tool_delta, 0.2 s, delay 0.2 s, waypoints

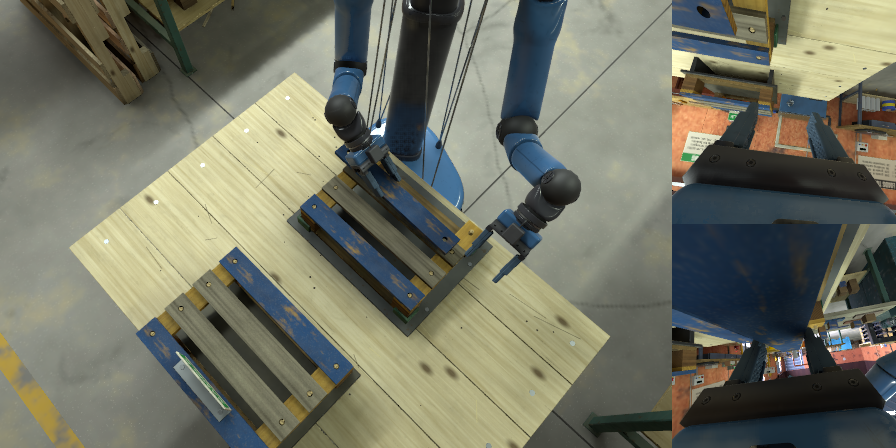R 129 1157 598, 53 64 -56, 72 0 69, 53. L 324 1058 352, -58 62 -53, 67 0 -74, 69. Base. Camera 1328, 0 92 39, 100 0 0

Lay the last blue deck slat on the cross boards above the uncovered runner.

R501577534498499498490 L501499500 B500501500
